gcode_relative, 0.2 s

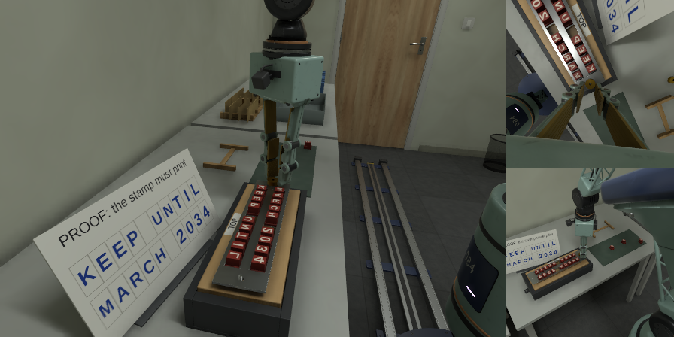R 583 6 110, 0 0 -100, 81 -58 0, 28. Base. Camera 512 624 413, 18 -88 -43, -98 -21 3

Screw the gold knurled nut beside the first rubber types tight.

G91 G1 X3.7 Y-1.5 Z0.3 A0.2 B0.1 C17.7 S27.8
